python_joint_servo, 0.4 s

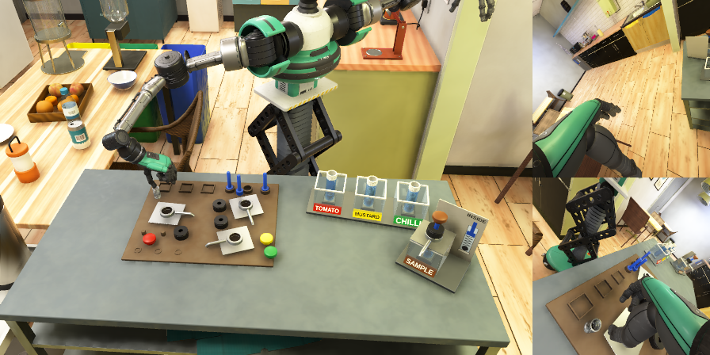R joints 107 130 -111 70 116 -98 -124, 44 -647 82, 2 0 -100, 41 91 1, 28, tips 15 17 124, 15 77 125, 6 43 74, -10 41 66, -21 39 60. L joints 112 86 -63 109 92 -100 22, 380 399 464, 0 0 -100, -100 0 0, 96, tips 15 12 123, 21 -106 124, 4 -106 125, -13 -107 122, -28 -104 102. Torso joints 338. Base. Camera 1083 -1080 985, -59 49 -64, 65 76 -1
right.servo_j([1.864, 2.267, -1.937, 1.225, 2.023, -1.717, -2.173])
right.gripper.move(0.028)
right.move_thumb(0.015, 0.017, 0.124)
right.move_index(0.015, 0.077, 0.125)
right.move_middle(0.006, 0.043, 0.074)
right.move_ring(-0.010, 0.041, 0.066)
right.move_little(-0.021, 0.039, 0.060)
left.servo_j([1.955, 1.500, -1.100, 1.894, 1.605, -1.738, 0.393])
left.gripper.move(0.096)
left.move_thumb(0.015, 0.012, 0.123)
left.move_index(0.021, -0.106, 0.124)
left.move_middle(0.004, -0.106, 0.125)
left.move_ring(-0.013, -0.107, 0.122)
left.move_little(-0.028, -0.104, 0.102)
torso.move(0.338)
base.move(0.000, 0.000, 0.000)

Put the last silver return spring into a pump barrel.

right.servo_j([1.880, 2.240, -1.978, 1.080, 2.007, -1.743, -2.292])
right.move_thumb(0.016, 0.017, 0.124)
right.move_index(0.015, 0.076, 0.125)
